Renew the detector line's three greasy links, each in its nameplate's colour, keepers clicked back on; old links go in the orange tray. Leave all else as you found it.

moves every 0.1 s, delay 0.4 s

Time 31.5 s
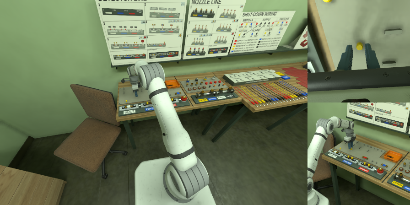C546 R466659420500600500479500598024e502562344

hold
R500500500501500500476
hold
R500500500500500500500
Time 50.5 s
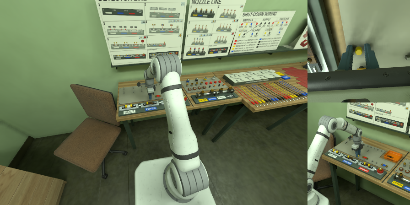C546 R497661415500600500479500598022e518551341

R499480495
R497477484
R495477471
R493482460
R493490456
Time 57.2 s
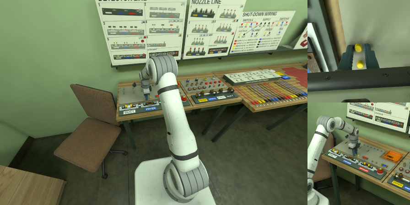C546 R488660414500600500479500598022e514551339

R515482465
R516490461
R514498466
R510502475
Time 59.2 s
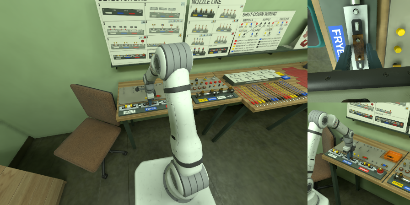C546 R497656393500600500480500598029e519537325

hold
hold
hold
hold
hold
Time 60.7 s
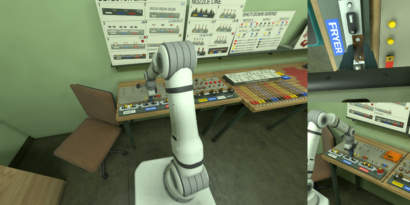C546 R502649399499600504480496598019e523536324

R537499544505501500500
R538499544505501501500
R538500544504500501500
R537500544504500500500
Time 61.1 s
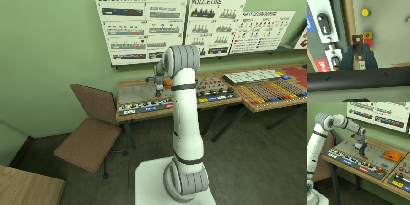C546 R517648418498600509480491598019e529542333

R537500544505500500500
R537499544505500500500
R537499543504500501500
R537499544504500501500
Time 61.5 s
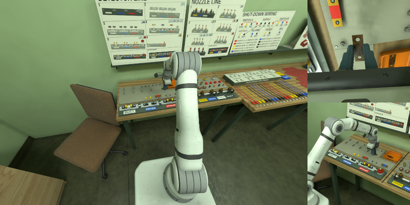C546 R533648437497599514481485597019e536551343

R536501542505500501500
R529505534505501500500
R520507524504501500500
R510505513503500500500
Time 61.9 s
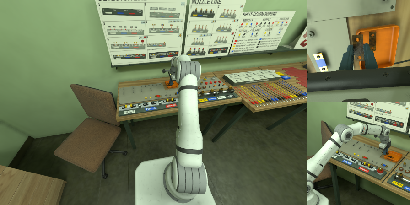C546 R549648456496598520481480596019e544566354

hold
hold
hold
R500500500
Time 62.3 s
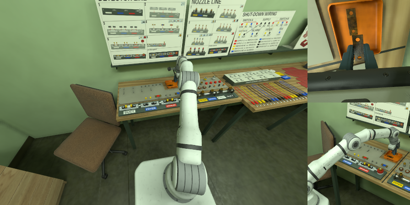C546 R558650466495597525481475595019e549579360

hold
R499504499
R499513498
R499519498
R499519499
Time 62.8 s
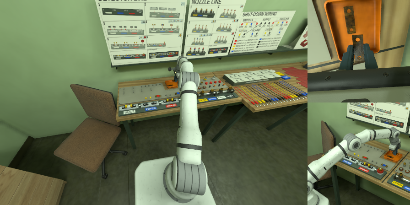C546 R558650467495597526481474595019e549579360

R499515500
R500511500
R500507500
R500504500
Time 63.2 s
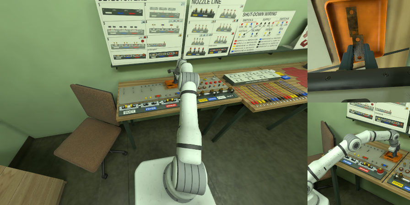C546 R557657466495597525481474595019e549580361

R500502500500500500510
R500501500500500500506
hold
hold
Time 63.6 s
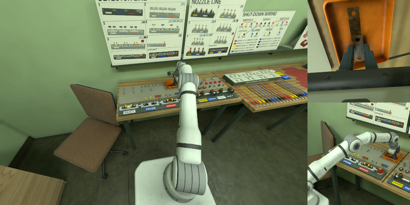C546 R557661466495597525481474595019e549582362

hold
hold
hold
hold
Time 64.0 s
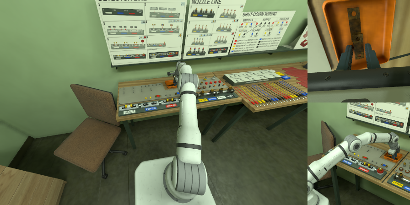C546 R557661466495597525481474595025e549582362

R500495499
R500490499
R501484498497500499500
R501480495494500499506
R501481482493500499500
R503483468493499499500
R504488456493499499500
R504496450493499499500
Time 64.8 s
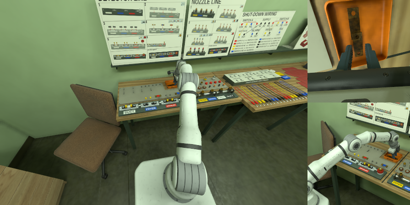C546 R558656466496597523481477595025e549582362

R504500447493500498500
R505500448493500498500
R504502458492500499500
R503505470492500499500
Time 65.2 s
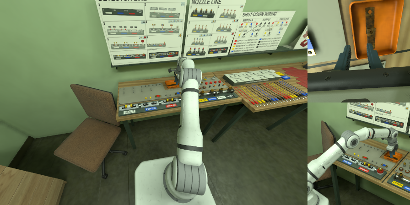C546 R559651451497599513480487597031e549565353

R502505484
hold
hold
hold
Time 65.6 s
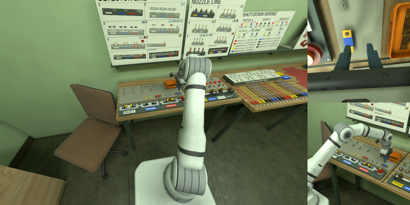C546 R561651432499600503480497598031e549554346

hold
hold
R500508500
R499516501
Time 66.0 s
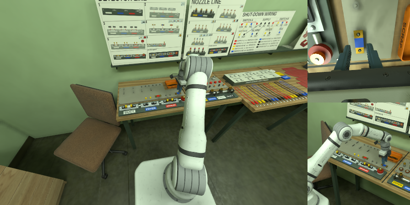C546 R561652429500600500480500598031e549554345

R499517501
R500513500
R501508499
R500505500
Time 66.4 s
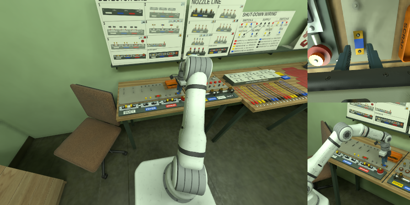C546 R561655430500600500480500598031e549555346

hold
R500501500
R500500500500500500469
hold
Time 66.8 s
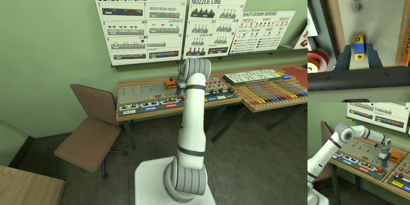C546 R561659430500600500480500598031e549557348

hold
hold
hold
hold
hold
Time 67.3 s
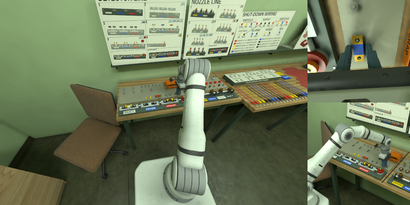C546 R561660430500600500480500598020e549557348

hold
R500496499
R500491499
R496484497
R489480494
R476480487
R465484480
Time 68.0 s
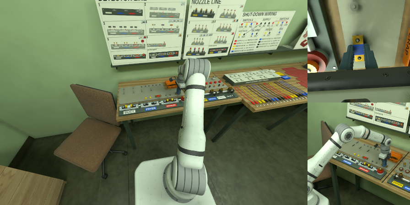C546 R561659429500600500480500598019e549556347

R458489476
R455494475
R454498474
R454500474
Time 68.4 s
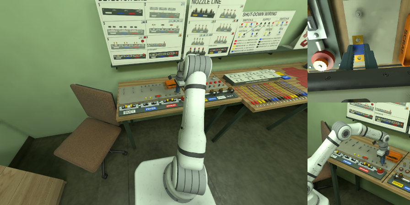C546 R554651426500600501480499598019e544549341

R455500474
R455499474
R454499474499501501500
R454500474
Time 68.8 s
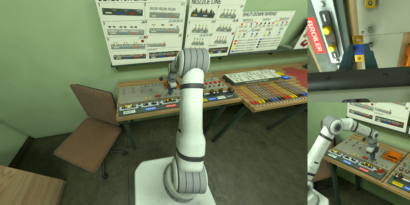C546 R535649415500600500480500598019e535541334

R455500475
R457500476500500500500
R465503480
R475506485
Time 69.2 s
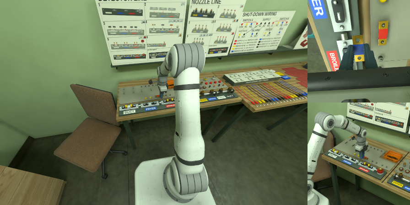C546 R516649404500600500480500598019e527537327

R488504493
R496501498
hold
hold
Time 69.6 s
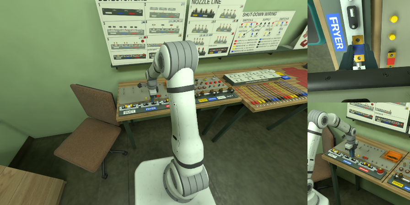C546 R499650394501600500480500598019e521535323

hold
R500505500
R499510500
R499511500
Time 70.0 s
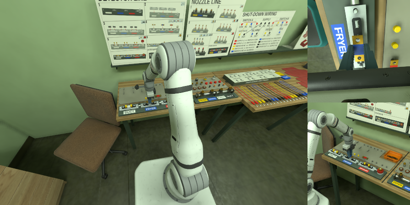C546 R497651393500600500480500598019e520535323

R500509500
R500506500
R500504500500500500510
R500502500500500500508
hold
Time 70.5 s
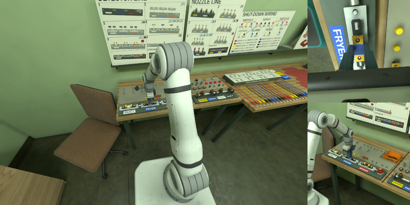C546 R497654393500600500480500598019e519537325

hold
hold
hold
hold
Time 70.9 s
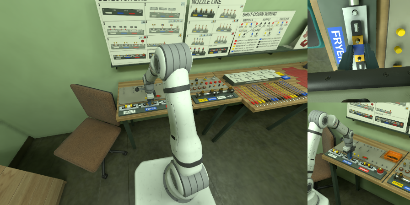C546 R497656393500600500480500598029e519537325

hold
R500494499
R500489501500500500497
R501485510500499500500
R501486523
R501493539
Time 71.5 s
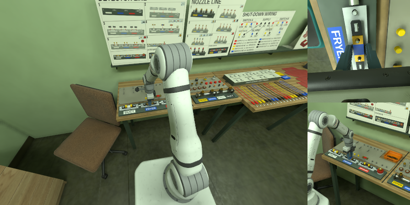C546 R497655393500600500480500598027e519537325

R502502548
R502512542
R501517529
R500511514501499500500
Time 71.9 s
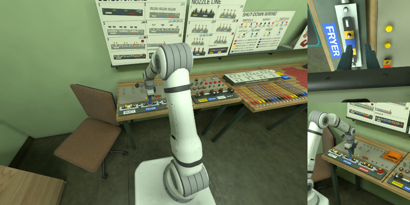C546 R497650402500600500480500598024e520539329

hold
hold
R500500499
R500502500
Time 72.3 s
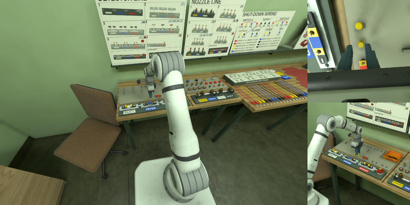C546 R497656415500600499479501598024e519549338

R500506500
R500510500
R500511500
R500509500
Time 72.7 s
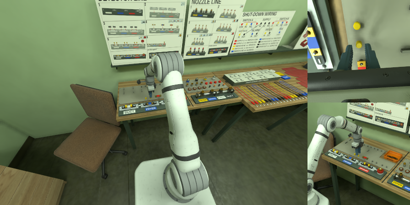C546 R497656415500600500479500598024e519549339

R500506499
R500504499
hold
hold
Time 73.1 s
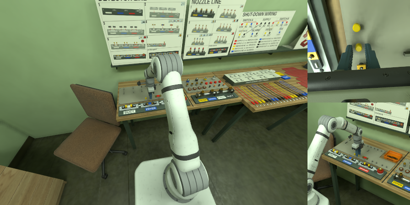C546 R497660416500600500479500598024e518550340

R501500500500500500476
hold
R500500500
hold
hold
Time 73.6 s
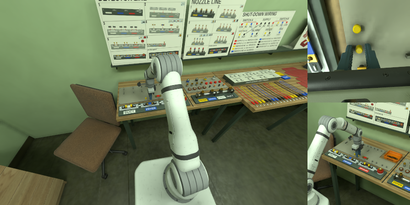C546 R497661415500600500479500598024e518551340

hold
hold
hold
R500496500
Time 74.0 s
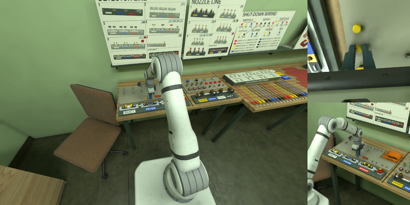C546 R497661415500600500479500598013e518551340

R500491499
R501486498
R501482494
R503477485
R505474474
R507478465
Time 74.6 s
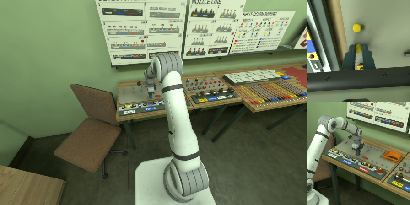C546 R498658415500600500479500598013e518549339

R508486460
R507494465
R506499474
R503501486
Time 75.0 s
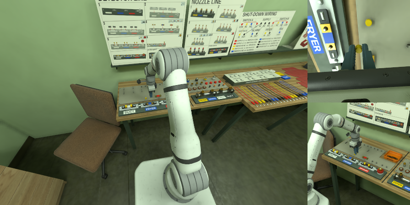C546 R500648405500600501479499598013e521540329

hold
hold
hold
hold
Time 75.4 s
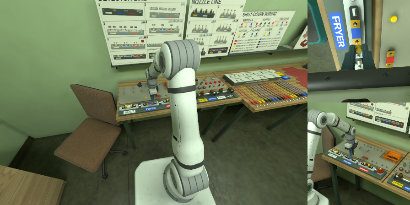C546 R502647394500600500479500598013e523534321

R500506500
R500513501
R500514501
R500511500
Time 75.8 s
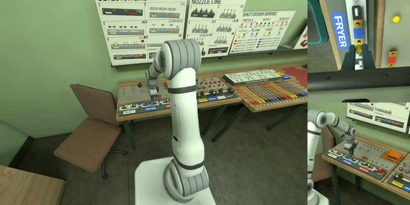C546 R502647394500600500479500598013e523534321

R500508499
R500508500
R500509500
R500508500
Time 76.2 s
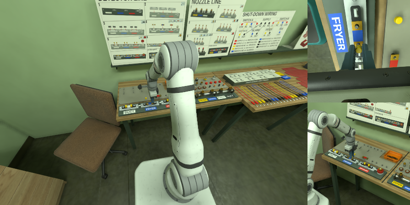C546 R502652394500600500479500598013e522535324

R500508499
hold
R500502500
R500497500
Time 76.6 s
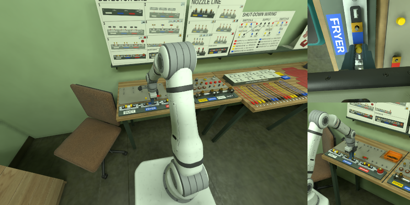C546 R502654395500600501479499598013e522536325

R500496500
hold
hold
R500499500
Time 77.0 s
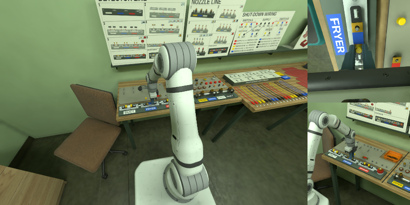C546 R502654394500600500479500598013e522536324

hold
hold
R500502500
R500504500500500500510
R500503500500500500509
